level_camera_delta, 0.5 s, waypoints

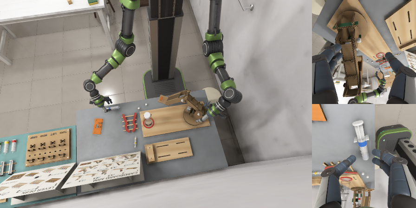R -363 1233 473, 34 94 3, -11 1 99, 37, tips 0 -28 145, 12 27 147, -12 27 147. L 277 1059 354, -33 94 13, -56 -9 -82, 104, tips 0 61 146, 12 -60 147, -12 -60 147. Base. Camera 2096, -1 93 37, 100 1 0

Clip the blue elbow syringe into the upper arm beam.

R514544500501491501501t500500500i500500500m500500500 L500500500500500500501t500500500i500500500m500501500 B500500500
